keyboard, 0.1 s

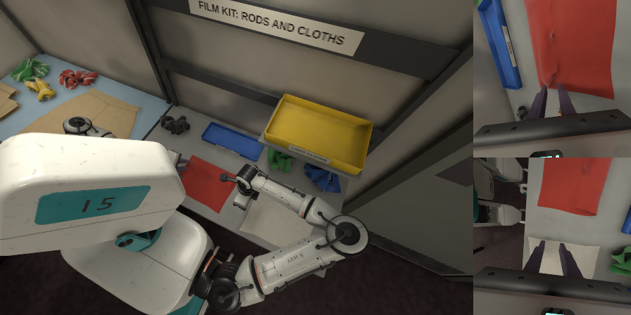R 30 861 273, 0 100 -1, 44 1 90, 37. L -258 923 484, 23 84 48, -37 54 -76, 26. Base. Camera 973, -1 87 49, 100 1 0

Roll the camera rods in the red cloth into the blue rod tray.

R> a11 f3 w2 x7 L> a3 r5 s7 k3 j2 z4
